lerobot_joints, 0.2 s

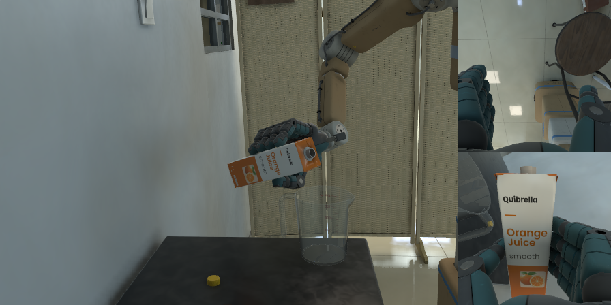R joints -54 45 106 83 48 -10, 228 -645 204, 84 -54 0, -18 -28 94, 62, tips 0 -55 180, 43 33 183, 14 33 183, -14 33 183, -43 33 183. L joints 51 14 59 16 -108 98, 653 241 192, 0 0 -100, 0 -100 0, 156, tips 0 97 180, 43 -93 183, 14 -93 183, -14 -93 183, -43 -93 183. Torso joints 553. Camera 1236 -543 476, -95 -20 -24, -18 98 -7
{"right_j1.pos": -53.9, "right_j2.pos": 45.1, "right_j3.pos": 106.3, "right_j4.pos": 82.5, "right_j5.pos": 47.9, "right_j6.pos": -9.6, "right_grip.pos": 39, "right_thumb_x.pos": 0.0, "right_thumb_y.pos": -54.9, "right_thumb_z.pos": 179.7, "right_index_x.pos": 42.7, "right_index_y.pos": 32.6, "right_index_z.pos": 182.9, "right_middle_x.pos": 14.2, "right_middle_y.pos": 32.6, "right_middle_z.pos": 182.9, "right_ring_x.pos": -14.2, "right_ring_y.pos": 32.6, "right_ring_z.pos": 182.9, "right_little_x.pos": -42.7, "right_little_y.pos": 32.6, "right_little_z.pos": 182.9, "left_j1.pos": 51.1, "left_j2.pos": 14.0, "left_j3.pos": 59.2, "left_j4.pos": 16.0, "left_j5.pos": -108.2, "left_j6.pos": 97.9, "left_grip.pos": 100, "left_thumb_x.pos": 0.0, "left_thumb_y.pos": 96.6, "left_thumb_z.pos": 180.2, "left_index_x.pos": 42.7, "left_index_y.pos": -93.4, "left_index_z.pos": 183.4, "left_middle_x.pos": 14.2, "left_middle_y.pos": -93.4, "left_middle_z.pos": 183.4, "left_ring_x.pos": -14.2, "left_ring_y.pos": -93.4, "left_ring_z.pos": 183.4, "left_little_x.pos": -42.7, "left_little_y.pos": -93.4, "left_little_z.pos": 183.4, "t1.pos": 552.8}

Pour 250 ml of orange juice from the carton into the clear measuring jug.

{"right_j1.pos": -54.2, "right_j2.pos": 45.4, "right_j3.pos": 106.8, "right_j4.pos": 82.9, "right_j5.pos": 48.2, "right_j6.pos": -14.8, "right_grip.pos": 30, "right_thumb_x.pos": 0.0, "right_thumb_y.pos": -36.4, "right_thumb_z.pos": 178.0, "right_index_x.pos": 42.7, "right_index_y.pos": 26.7, "right_index_z.pos": 181.5, "right_middle_x.pos": 14.2, "right_middle_y.pos": 26.7, "right_middle_z.pos": 181.5, "right_ring_x.pos": -14.2, "right_ring_y.pos": 26.7, "right_ring_z.pos": 181.5, "right_little_x.pos": -42.7, "right_little_y.pos": 26.7, "right_little_z.pos": 181.5, "left_j1.pos": 51.1, "left_j2.pos": 14.0, "left_j3.pos": 59.2, "left_j4.pos": 16.0, "left_j5.pos": -108.2, "left_j6.pos": 97.8, "left_grip.pos": 100, "left_thumb_x.pos": 0.0, "left_thumb_y.pos": 96.6, "left_thumb_z.pos": 180.2, "left_index_x.pos": 42.7, "left_index_y.pos": -93.4, "left_index_z.pos": 183.4, "left_middle_x.pos": 14.2, "left_middle_y.pos": -93.4, "left_middle_z.pos": 183.4, "left_ring_x.pos": -14.2, "left_ring_y.pos": -93.4, "left_ring_z.pos": 183.4, "left_little_x.pos": -42.7, "left_little_y.pos": -93.4, "left_little_z.pos": 183.4, "t1.pos": 553.0}
